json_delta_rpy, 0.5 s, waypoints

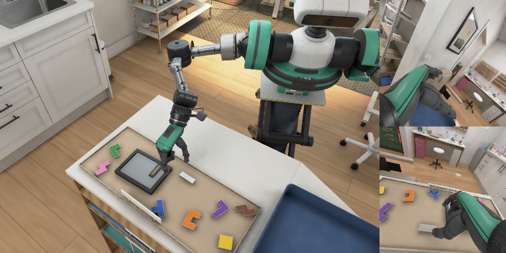R 542 -430 85, 24 27 -93, 75 -67 0, 45, tips 15 6 125, 15 88 126, 6 44 74, -10 40 66, -22 39 60. L 517 129 429, 69 -67 -27, -72 -68 -14, 96, tips 15 12 123, 21 -106 124, 4 -106 125, -13 -107 122, -28 -104 102. Base. Camera 1082 -292 836, -69 -12 -71, -17 98 0

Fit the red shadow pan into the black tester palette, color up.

{"right": {"position": {"x": 2.1, "y": 13.2, "z": -4.1}, "rotation": {"roll": -15.1, "pitch": 13.2, "yaw": 29.1}, "grip": 0.49, "thumb": {"thumb_x": 0.1, "thumb_y": -1.6, "thumb_z": -0.1}, "index": {"index_x": 0.1, "index_y": 1.1, "index_z": -0.1}, "middle": {"middle_x": 0.0, "middle_y": -0.1, "middle_z": 0.0}, "ring": {"ring_x": -0.8, "ring_y": -0.3, "ring_z": 0.3}, "little": {"little_x": 0.4, "little_y": -0.1, "little_z": -0.6}}, "left": {"position": {"x": -0.1, "y": 0.4, "z": 0.3}}, "base": {"forward": 0.2, "left": 0.2, "turn_left": 0.0}}
